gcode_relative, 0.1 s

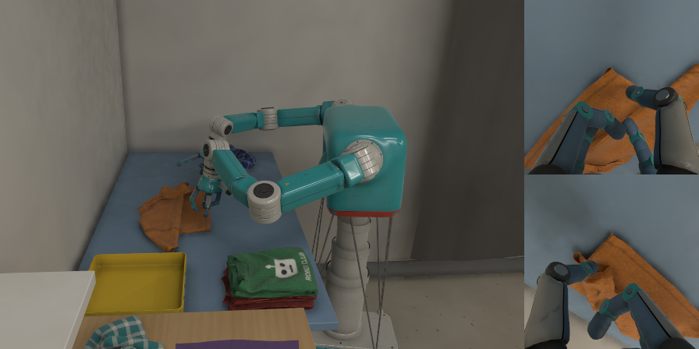R 597 -71 78, 33 7 -94, -21 98 0, 48, tips 0 -30 123, -17 0 79, 0 32 123, -98 0 106. L 529 209 73, 16 4 -99, -20 98 1, 48, tips 0 31 123, -9 0 97, 0 -30 123, -28 0 122. Base. Camera 262 1585 786, 6 -92 -38, -100 -8 4

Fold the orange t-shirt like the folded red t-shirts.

T1 G91 G1 X0.3 Y0.5 Z-8.1 A0.0 B0.0 C0.0 S48.3
T2 G91 G1 X1.6 Y-2.8 Z-7.3 A-0.1 B-0.3 C0.5 S47.7
T2 M100 (index) -1.5 0.0 -4.3
T2 M100 (ring) -5.6 0.0 0.3
